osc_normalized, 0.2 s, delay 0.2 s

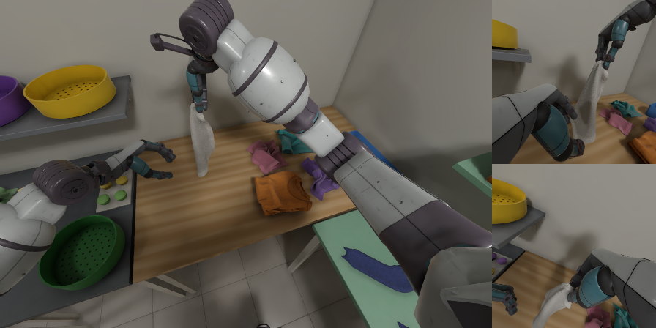R 685 72 345, -15 12 -98, 99 11 -13, 0, tips 22 50 154, 30 68 156, 6 62 155. L 573 197 204, 9 -68 -73, -99 1 -13, 46, tips 22 -25 153, 30 -91 154, 6 -91 154. Base. Head -7 51. Camera 155 -9 695, 62 -8 -78, -12 -99 0

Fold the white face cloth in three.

[0.021, 0.018, 0.001, 0.074, 0.051, -0.212, 1.00, 0.000, 0.000, 0.000, 0.000, 0.000, 0.000, 0.000, 0.000, 0.000, 0.002, -0.021, -0.007, -0.022, -0.009, 0.058, 0.23, 0.000, 0.000, 0.000, 0.000, 0.000, 0.000, 0.000, 0.000, 0.000, 0.000, 0.000, 0.000, 0.000, 0.000]
